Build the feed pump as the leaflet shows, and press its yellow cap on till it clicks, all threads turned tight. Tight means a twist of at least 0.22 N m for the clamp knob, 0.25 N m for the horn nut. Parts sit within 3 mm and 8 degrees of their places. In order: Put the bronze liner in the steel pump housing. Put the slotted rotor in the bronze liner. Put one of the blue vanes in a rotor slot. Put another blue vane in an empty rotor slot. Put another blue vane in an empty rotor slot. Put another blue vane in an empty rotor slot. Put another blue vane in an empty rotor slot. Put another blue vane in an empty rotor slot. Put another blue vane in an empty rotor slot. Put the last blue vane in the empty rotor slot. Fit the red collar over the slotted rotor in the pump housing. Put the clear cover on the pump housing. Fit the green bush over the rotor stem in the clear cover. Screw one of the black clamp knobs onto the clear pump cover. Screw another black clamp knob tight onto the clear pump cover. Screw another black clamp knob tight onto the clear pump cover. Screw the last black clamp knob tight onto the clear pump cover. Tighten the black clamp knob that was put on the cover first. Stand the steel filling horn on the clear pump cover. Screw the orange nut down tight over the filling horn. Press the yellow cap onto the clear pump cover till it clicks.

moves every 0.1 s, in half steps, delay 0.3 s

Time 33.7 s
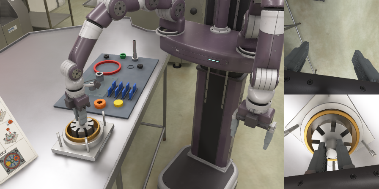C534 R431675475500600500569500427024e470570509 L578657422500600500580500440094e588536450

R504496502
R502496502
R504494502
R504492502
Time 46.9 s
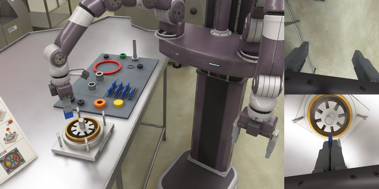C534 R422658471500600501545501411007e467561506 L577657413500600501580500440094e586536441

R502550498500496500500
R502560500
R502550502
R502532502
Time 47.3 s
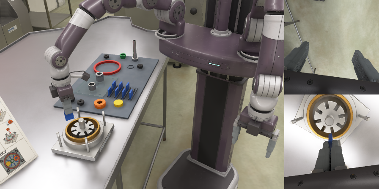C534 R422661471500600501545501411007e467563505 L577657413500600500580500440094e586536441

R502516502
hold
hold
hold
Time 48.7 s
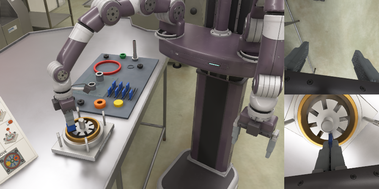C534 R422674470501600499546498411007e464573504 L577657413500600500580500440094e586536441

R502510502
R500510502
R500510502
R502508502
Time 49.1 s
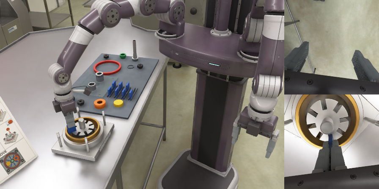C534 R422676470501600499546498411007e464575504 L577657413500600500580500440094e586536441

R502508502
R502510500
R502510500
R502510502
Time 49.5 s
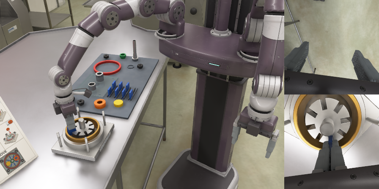C534 R422679470501600498546498411007e464577504 L577657413500600500580500440094e586536441

R502508502
R502508502
R502508502
hold
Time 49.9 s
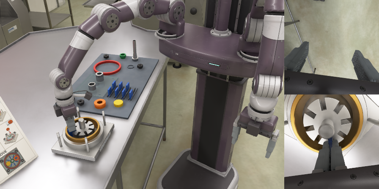C534 R422681470501600499546498411007e463579503 L577657413500600500580500440094e586536441

R500500500
hold
hold
R502498502500500500510
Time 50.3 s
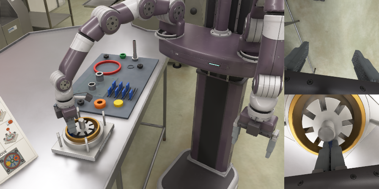C534 R422683470501600499546498411007e463581503 L577657413500600500580500440094e586536441

R502498502500500500507
hold
hold
R502494502
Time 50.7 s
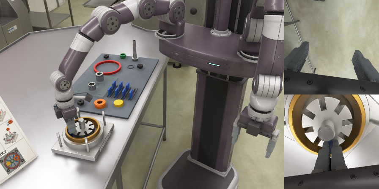C534 R422683470501600499546498411017e463581503 L577657413500600500580500440094e586536441

R502478502
R506456503500498500500
R519436509500490500500
R534430517500482500516
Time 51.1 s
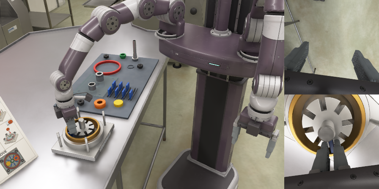C534 R422683470501600499546498411014e463581503 L577657413500600500580500440094e586536441

R551446525500474500500
R563470530502468500500
R567488531502464500500
R565500531502464500500
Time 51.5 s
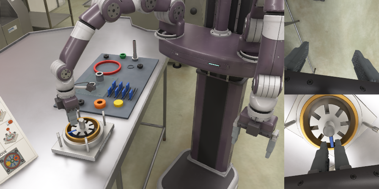C534 R425671472501600498552498415029e466567505 L577657413500600501580500440094e586536441

R565504531502464498500
R565504531502464498500
R563504530500464500500
R561504530500466500500
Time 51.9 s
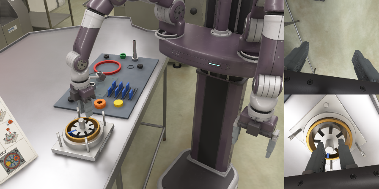C534 R439668478500600499572499431030e472556506 L577657413500600501580500440094e586536441

R559504530500468500500
R553504527502470500500
R540502519502476498500
R527500512500486498500
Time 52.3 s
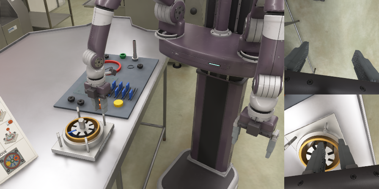C534 R452669485500600500588500453030e477550507 L577657413500600501580500440094e586536441

R513500508500494500500
R503500504500498500500
hold
hold
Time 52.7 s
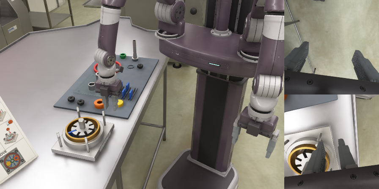C534 R461670489500600500595500469030e481548508 L577657413500600501580500440094e586536441

B499499500
B492497500
B480493500
B467488500
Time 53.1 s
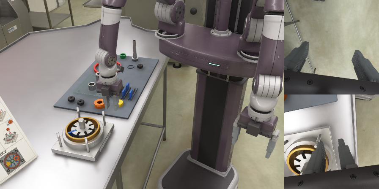C534 R462670489500600500595500470030e481548508 L577657413500600500580500440094e586536441

B457484500
B449481500
B444479500
B442478500
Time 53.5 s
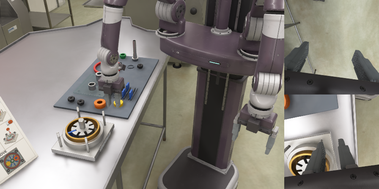C534 R464670496500600501595500470030e483548516 L579657420500600501580500440094e589536450

B444479500
B448480500
B455483500
B463486500
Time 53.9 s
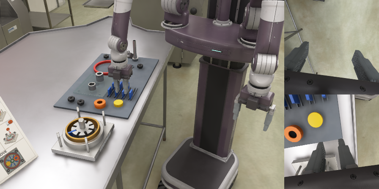C534 R471670522500600500595500470030e490548540 L587657446500600500580500440094e596536474

B474490500
B487495500
hold
hold
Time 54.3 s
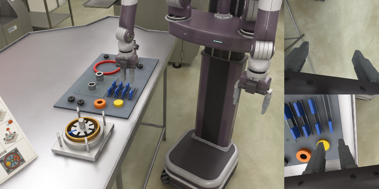C534 R477670543500600500595500470030e497548561 L593656467500600500580500440094e602536495

hold
hold
hold
hold
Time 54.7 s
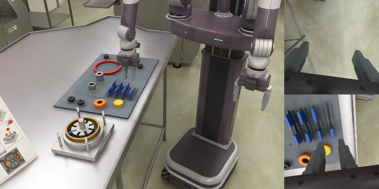C534 R478670545500600500595500470030e498548564 L594657470500600500580500440094e603536498

hold
hold
hold
R502502502500500500497
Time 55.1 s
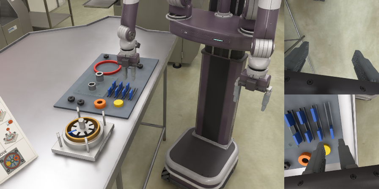C534 R478670546500600500595500470030e498548564 L594657470500600500580500440094e603536498

R501518504500500500497
R502538502
R502562502
R502574502
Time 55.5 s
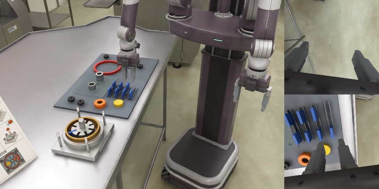C534 R478670545500600500595500470030e497548564 L594657469500600501580500440094e603536498

R502562502498500502497
R502542500
R502522502
R502506502500500500500
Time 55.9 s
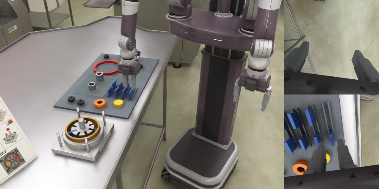C534 R479683546501600501595500470027e494559560 L594657470500600500580500440094e603536498

R502498502
R502498502500500500476
hold
hold
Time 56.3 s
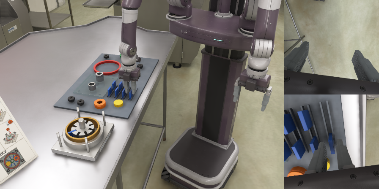C534 R479689546500600500595500470024e492564559 L594657470500600500580500440094e603536498

hold
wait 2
R500480500
R496462499
R479448489
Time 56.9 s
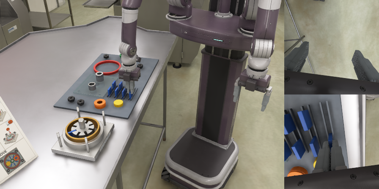C534 R479689546500600500595500470007e492564559 L594657470500600500580500440094e603536498

R457440474
R438440464
R430444461
R427444458
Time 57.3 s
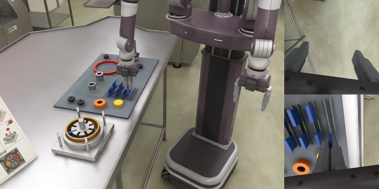C534 R475680544500600500595500470007e493559561 L594657470500600500580500440094e603536498

R429444459
R432446461
R436450464
R449462471
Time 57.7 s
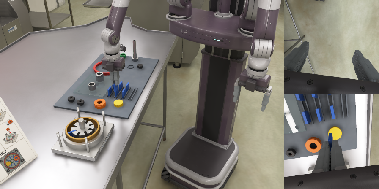C534 R460668534501600500595499470007e492555562 L594657470500600500580500440094e603536498

R466474482
R485486490
R498494498
hold
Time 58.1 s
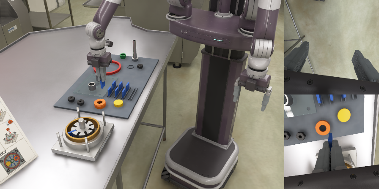C534 R448659527501600500595499470007e488556562 L594657470500600500580500440094e603536498

R502498502
hold
hold
B503501500
B510504500
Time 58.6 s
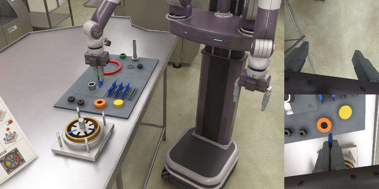C534 R446658526500600500595500470007e488557561 L594657470500600500580500440094e603536498

B521508500
B533512500
B542515500
B549518500
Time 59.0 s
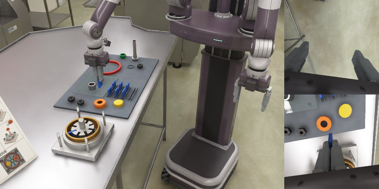C534 R446657524500600500595500470007e487557559 L593656468500600500580500440094e602536496

B553520500
B556521500
B556521500
B554520500
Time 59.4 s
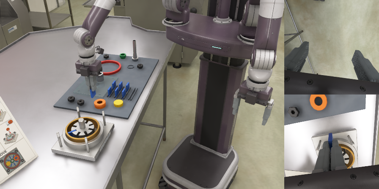C534 R439658504500600500595500470007e482557542 L587657447500600500580500440094e597536478

B549518500
B542516500
B533513500
B523509500
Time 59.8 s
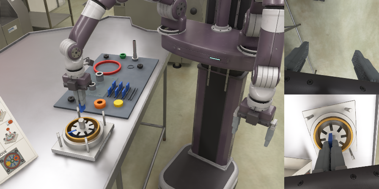C534 R432658479500600500595500470007e475557517 L579657422500600501580500440094e589536454

B512504500
hold
hold
hold
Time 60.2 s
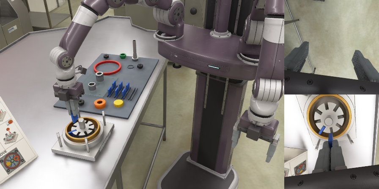C534 R428658465500600501595500470007e470556502 L576657409500600501580500440094e585536439

hold
hold
hold
hold
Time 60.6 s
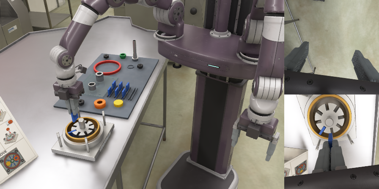C534 R428657466500600500595500470007e470557501 L576656410500600500580500440094e585536438

hold
R502512500
R500530498
R501550496
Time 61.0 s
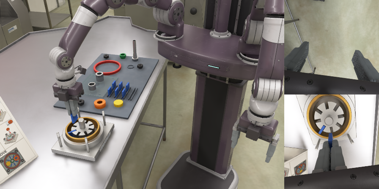C534 R428658466500600500595500470007e470557501 L575657409500600501580500440094e584536438

R500558498
R500550500
R502534502
R502516502
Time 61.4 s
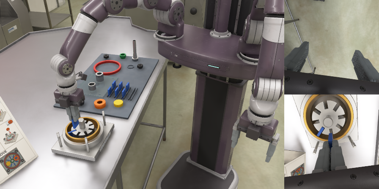C534 R428666465501600501595499470007e468562499 L575657409500600500580500440094e584536437

hold
R502498502
hold
hold
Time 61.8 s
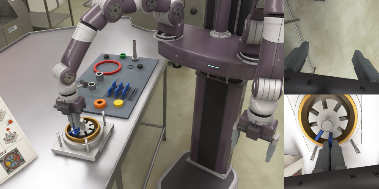C534 R428672465500600500595500470007e467568498 L575657409500600500580500440094e584536438

hold
R502500500
R500502500
R500504500
R502506500
R502508500
R502510502
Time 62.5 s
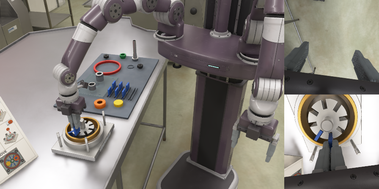C534 R428673465500600500595500470007e467569498 L575657409500600500580500440094e584536437

R500510502
R500508502
R502508502
R502510500
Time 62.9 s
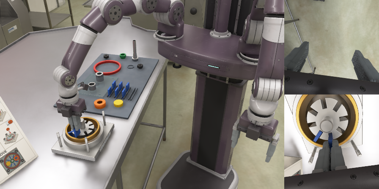C534 R428675464500600500595500470007e467570498 L575657409500600500580500440094e584536437

R502510500
R502508502
R502510502
R502510502
